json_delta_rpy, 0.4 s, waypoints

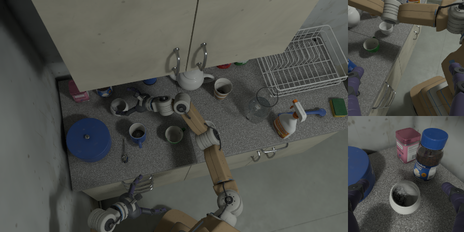R 665 -449 157, 85 17 -50, 20 -98 0, 112, tips 0 -65 146, 0 64 147. L 315 -143 330, -30 -70 -64, -93 38 3, 126, tips 0 75 146, 0 -74 147. Camera 216 -25 1554, 14 -32 -94, -85 -52 5

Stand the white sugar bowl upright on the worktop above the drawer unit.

{"done": true}
